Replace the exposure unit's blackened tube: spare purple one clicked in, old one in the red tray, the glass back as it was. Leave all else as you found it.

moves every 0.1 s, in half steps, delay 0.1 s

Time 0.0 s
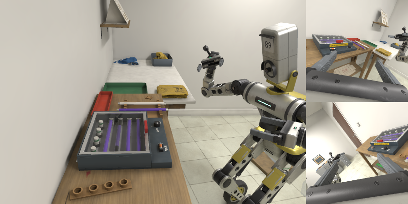C525 R581583540464507407415538536110e607646617 L598602420425509566566500575110e667662398

hold
R500496500 L500496500
R500486500e500486500 L500486500e500486500
R500470500e500472500 L500470500e500470500
R500458500e500458500 L500458500e500458500
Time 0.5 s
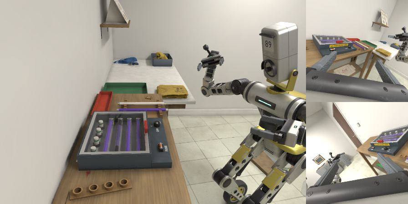C525 R581580539464507407415538536110e607643617 L598599421425509566566500575110e667659398

R500448500e497448504 L500448500e497450495
R500448500e497448504 L500448500e497450495
R500456500e500456500 L500456500e500456498
R500460500e500460498 L500460500e502460502
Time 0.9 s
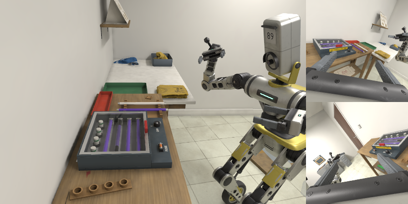C525 R581570539464507407415538536110e607634617 L598589421425509566566500575110e667651397

R500458500e500458500 L500458500e500458500
R500458500e500458500 L500458500e500458500
R500458500e500458500 L500458500e500458500
R500458500e500458500 L500458500e500458500
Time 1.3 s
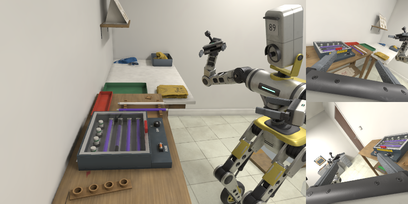C525 R581561540464507407415538536110e607625617 L598580421425509566566500575110e667642397

R500460500e500462500 L500460500e500460502
R500460500e500462498 L500460500e500460502
R500466500e503466496 L500466500e503464505
R500478500e505478495 L500476500e505474507
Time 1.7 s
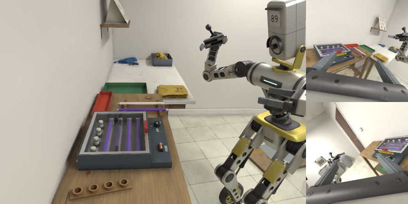C525 R581552540464507407415538536110e607615617 L598571421425509566566500575110e667631398

R500490500
R500498500
hold
hold
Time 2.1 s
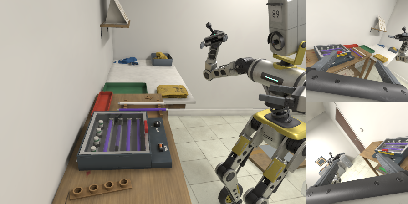C525 R581551539464507407415538536110e607614616 L597570421425509566566500575110e667629398

hold
B501500500
B507500498
B517500495
B529500492
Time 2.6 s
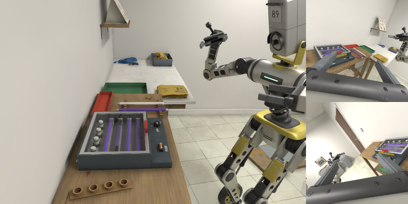C525 R580550539463507407415538537110e606614616 L596569420426509566567500575110e666629398

B541500489
B550499487
B557499484
B563499483
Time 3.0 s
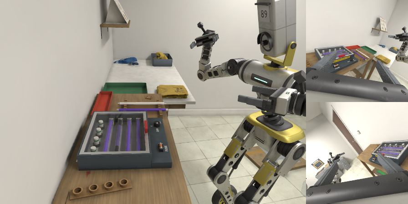C525 R561551534459507409417538540110e591614610 L573570415428509569569500572110e641629389

B566499482
B567499482
B565499482
B562499483
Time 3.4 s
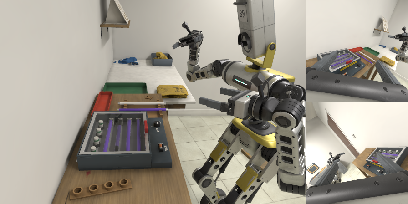C525 R539551529455507411419538544110e575614604 L545570409432509573573500569110e617629382

B557499484
B550499486
B540499489
B529500492
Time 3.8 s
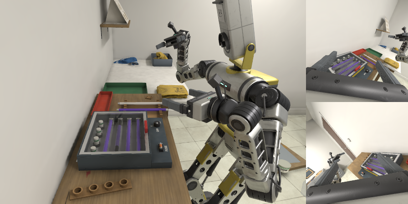C525 R519551526451507413421538548110e557614599 L519570406435509576576499565110e588629375

B518500495
hold
hold
hold
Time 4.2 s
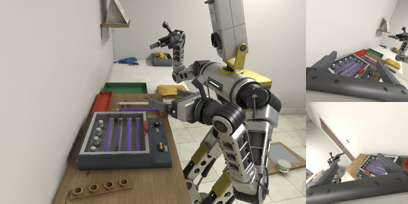C525 R513551525450507414421538548110e551614597 L512570405436509576577500564110e578629373

hold
hold
hold
R500502500502500500495 L500502502498500500495
